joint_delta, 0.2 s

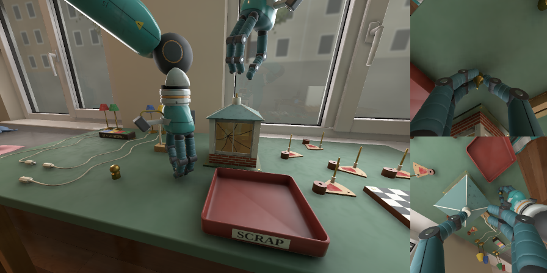R joints 114 42 -52 75 95 -103 -77, 566 -34 245, -3 22 -98, -73 66 17, 36, tips 0 -29 145, 12 24 146, -12 24 146. L joints 131 51 -117 106 -77 54 116, 483 107 24, 0 1 -100, 72 69 1, 5, tips 0 15 145, 12 -8 146, -12 -8 147. Torso joints 383. Base. Head 7 17. Camera 188 11 196, 95 11 -30, 12 -99 0

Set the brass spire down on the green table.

R542440443394452478229493t500506499i500496499m500496499 L502501500502500500503495t500490497i500508497m500508497 B500500500 E501500
